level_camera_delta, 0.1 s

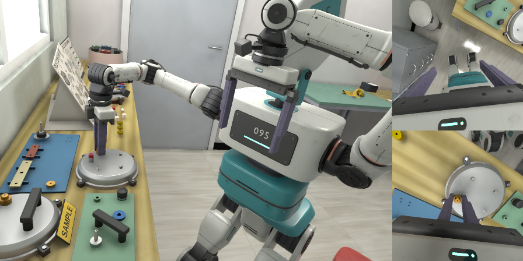R -246 504 829, 0 100 0, 56 0 -83, 24. L 161 257 578, 0 100 0, -74 0 67, 128. Base. Camera 1360, 7 42 91, 99 -16 0

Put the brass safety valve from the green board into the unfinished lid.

R500501500500555500497 L500500500 B500500500
